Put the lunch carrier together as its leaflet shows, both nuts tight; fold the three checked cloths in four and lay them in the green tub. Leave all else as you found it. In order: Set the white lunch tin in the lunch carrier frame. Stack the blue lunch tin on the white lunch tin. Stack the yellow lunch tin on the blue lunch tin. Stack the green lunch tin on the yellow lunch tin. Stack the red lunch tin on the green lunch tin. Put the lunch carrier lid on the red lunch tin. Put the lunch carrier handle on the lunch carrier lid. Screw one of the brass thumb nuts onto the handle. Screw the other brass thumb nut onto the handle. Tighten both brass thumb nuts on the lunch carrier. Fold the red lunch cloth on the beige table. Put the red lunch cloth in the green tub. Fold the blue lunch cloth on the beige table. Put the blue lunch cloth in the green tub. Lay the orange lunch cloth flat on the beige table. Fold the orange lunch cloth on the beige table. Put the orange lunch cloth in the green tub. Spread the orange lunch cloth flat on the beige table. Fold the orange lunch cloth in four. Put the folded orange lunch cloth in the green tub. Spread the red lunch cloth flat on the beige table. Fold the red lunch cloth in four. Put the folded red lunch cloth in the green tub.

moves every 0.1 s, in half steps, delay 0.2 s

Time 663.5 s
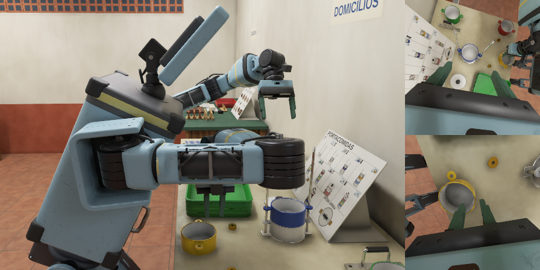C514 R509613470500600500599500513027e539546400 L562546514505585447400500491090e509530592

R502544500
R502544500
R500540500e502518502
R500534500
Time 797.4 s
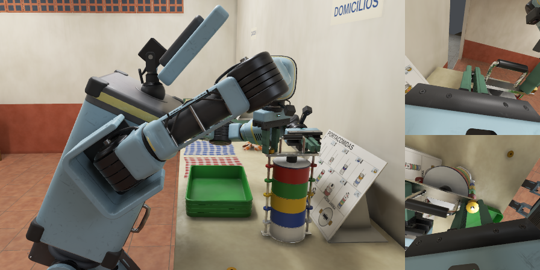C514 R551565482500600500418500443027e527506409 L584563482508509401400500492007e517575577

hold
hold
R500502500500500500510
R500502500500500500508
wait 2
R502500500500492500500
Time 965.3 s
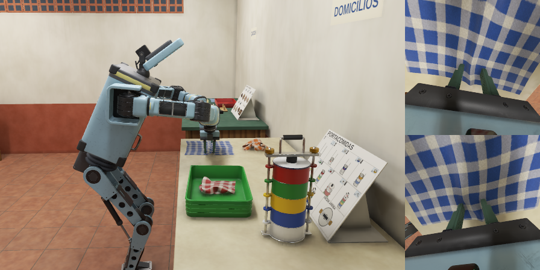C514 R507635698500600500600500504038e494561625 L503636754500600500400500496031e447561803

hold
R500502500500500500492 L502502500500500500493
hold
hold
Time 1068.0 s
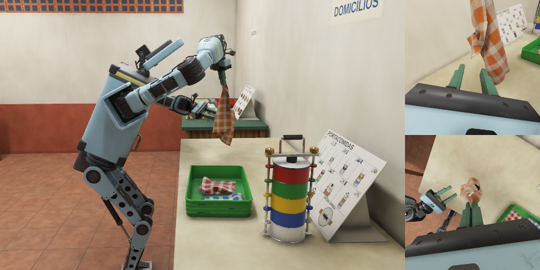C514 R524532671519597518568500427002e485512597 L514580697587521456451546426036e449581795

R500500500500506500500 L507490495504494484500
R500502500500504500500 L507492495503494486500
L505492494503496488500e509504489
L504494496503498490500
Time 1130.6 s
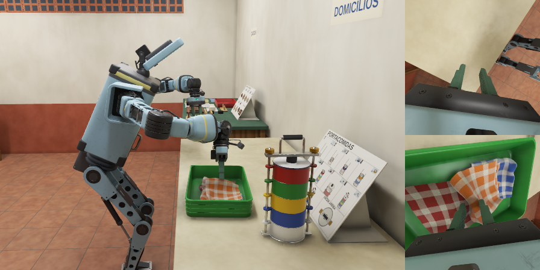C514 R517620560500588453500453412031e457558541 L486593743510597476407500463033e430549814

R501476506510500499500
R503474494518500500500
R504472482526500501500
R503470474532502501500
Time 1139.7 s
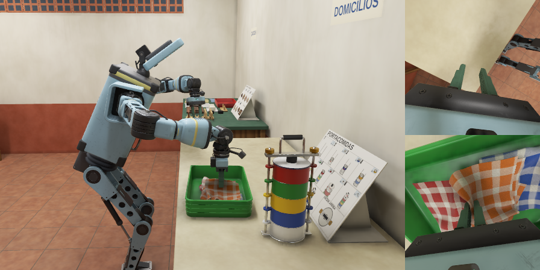C514 R517627558500600499500499400004e446556535 L486593743510597476407500463033e430550814

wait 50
R500496500
R500490500
R500482500
R500476500
R500470502
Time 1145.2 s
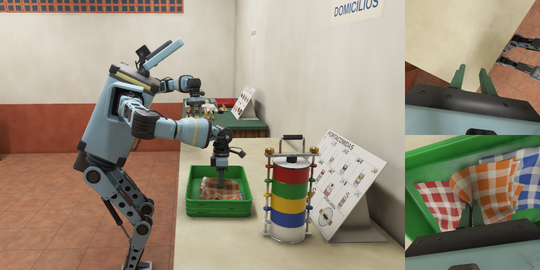C514 R517626558500600499500499400004e445556535 L486593743510597476407500463033e430550814

R500466500
R500464500
R500466500
R500468500
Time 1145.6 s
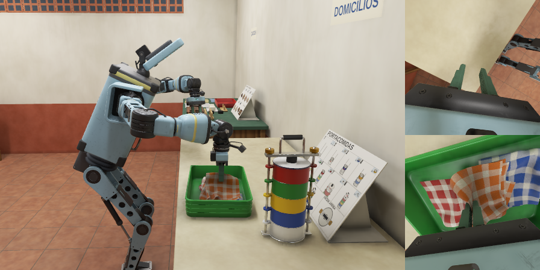C514 R517619558500600499500499400004e444554534 L486593743510597476407500463033e430550814

R500472500
R500482500
R502490500
R502494500
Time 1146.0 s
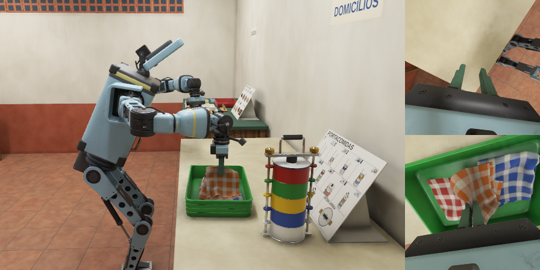C514 R517612558500600499500499400004e444553534 L486593743510597476407500463033e430550814

hold
hold
hold
R500494500
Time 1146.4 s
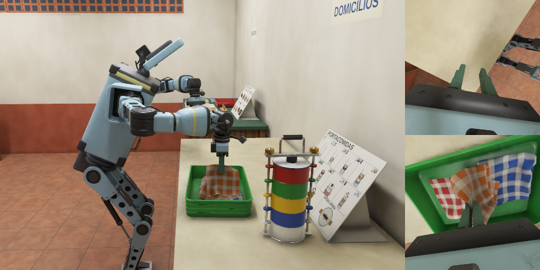C514 R517611558500600499500499400004e444553534 L486593743510597476407500463033e430550814

R500486500
R500472500
R500458500
R500448500
R500442500
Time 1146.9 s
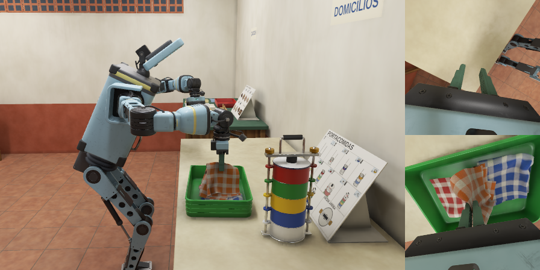C514 R517607558500600499500499400004e444552534 L486593743510597476407500463033e430550814

R500440500
R500440504500498500500
R501442512500494500500
R504444521500488502500e519480508
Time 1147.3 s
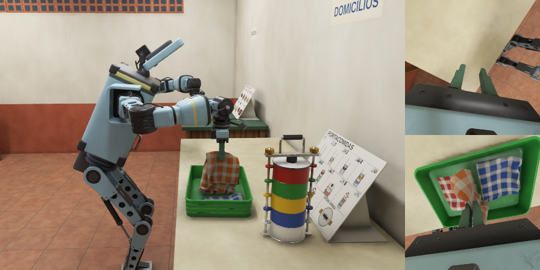C514 R517595558500600500500500400004e445551534 L486593743510597476407500463033e430550814

R504448535500482502500e527482513
R505450547500476500500e531486515
R504454555500470500500
R506452559500466500500
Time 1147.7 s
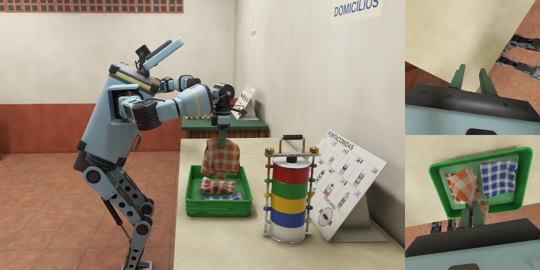C514 R517582564500600500511500401004e450547537 L486594743509597476407500463033e430549814

R506454561500466500500
R508454561500468500500
R508458561500468500500e538476526
R506462561500466500500e534466526
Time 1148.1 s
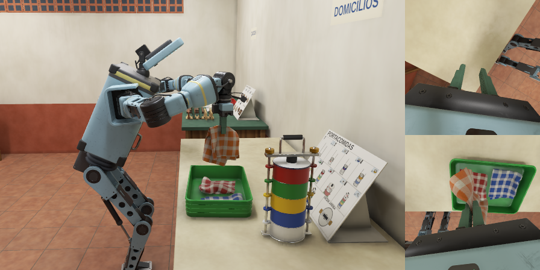C514 R519571577500600499535499406004e458544542 L486594743509597476407500463033e430549814

R506470559502466500500e526462525 Le500500500
R508478555502466500500e524468525
R509486553502466500500e526480525
R509490553502466500500e524482525
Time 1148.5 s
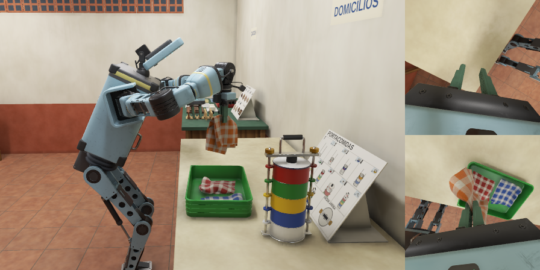C514 R520564588500600500555500416004e463538546 L486593743510597476407500463033e430549814

R509494553502466500500e523478527
R507494553502464500500e523484527
R507492553504464500500e523490527 L500498496498500498500
R509494553502466500500 L503498490496498498507
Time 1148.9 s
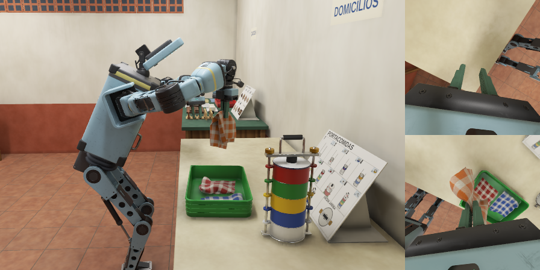C514 R522562600500600501575501433004e469533552 L486594743509597476407500463033e430549814

R509494553502466500500 L508496483492494495500
R508494555502464500500 L511496475489490491500
R509494553502464500500e521484532 L511496469487488489500
R507494553502464500500e519476534 L512494463483488486500
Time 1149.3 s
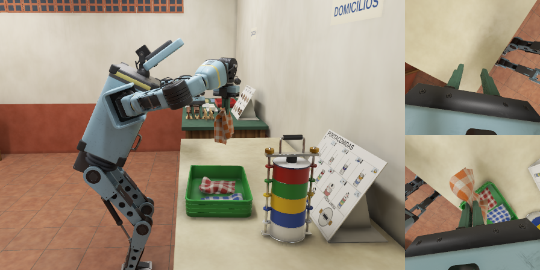C514 R524560613499600502591502459004e476531560 L487593740513595472408501461040e430550814

R507492551502466498500e519482534 L512494461483488486500
R509494551502466500500e520490536 L514494461483486486500
R509494553504466500500e524494541 L516492461481486486500
R508492555504464500500e524494543 L516492461481486486500
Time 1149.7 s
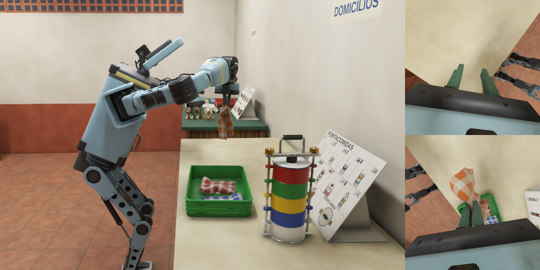C514 R525559625498600503599502485004e480527568 L490592732525590464413505452040e431551814

R507494553502464500500e522496542 L514494461481486486500
R507494553502464498500e522496544 L514492461483486486500
R509496553502466498500e520498544 L514492463483486486500
R509492553502466500500e519492550 L514490463483488486500
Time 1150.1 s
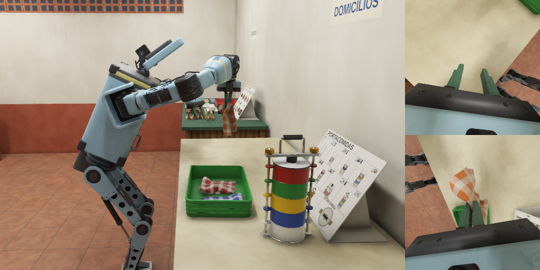C514 R527557635497600504600503509004e484526576 L493590724537582456418507443040e431552813

R509494553502464500500e515492548 L514494463483488486500
R507494553502464498500 L514492463481486486500
R507494553502466498500 L514492461481486486500
R507494551502466500500e509490549 L512492461483486486500
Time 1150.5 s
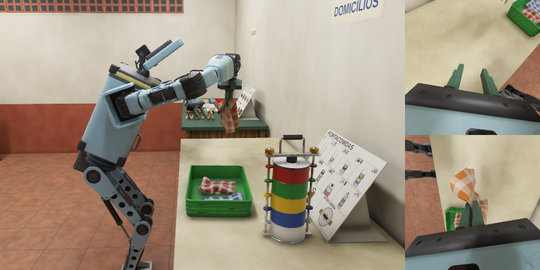C514 R529556648495600505592502538004e489525589 L496589715551570451426507433040e435556811

R509494553502464500500e505480553 L514492463483486486500
R509492553502464500500e504482557 L514490465483486486500
R509492553504464500500 L514490465481486486500
R507494551504468500500 L513492467483488486500
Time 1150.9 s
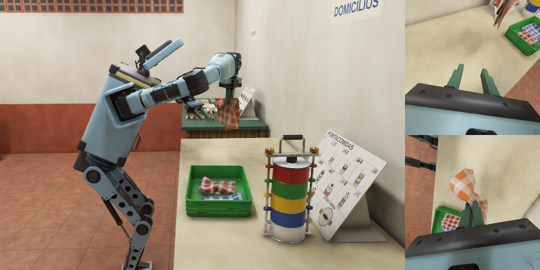C514 R531555660494600504579502562004e490522601 L499587707563558449435505425040e441562807

R507496547502470498500 L511492469485488486500
R506496539500474498500 L509492475487490489500
R503496528500480500500 L506496481491494493500
R502498518502488500500 L503498488494496495500
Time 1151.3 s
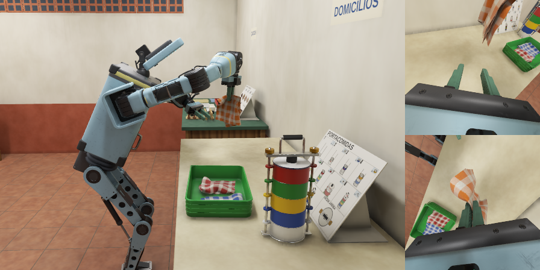C514 R532553671493600505562501579004e491522612 L502585700573545449442501418040e446571802

hold
hold
hold
hold
